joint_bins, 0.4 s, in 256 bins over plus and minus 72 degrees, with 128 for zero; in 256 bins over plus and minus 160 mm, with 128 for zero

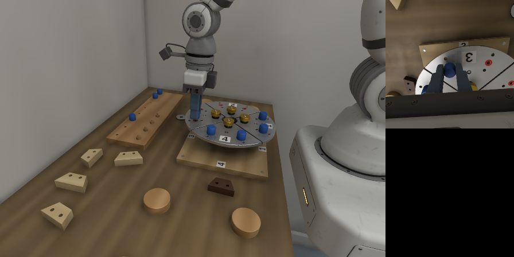R joints 9 17 131 0 32 -8, 438 -56 120, 0 0 -100, -1 -100 0, 20. Torso joints 554. Base. Camera 334 476 388, 17 -84 -51, -97 -23 6

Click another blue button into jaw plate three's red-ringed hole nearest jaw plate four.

128 130 128 128 126 128 1 128 128 128 128
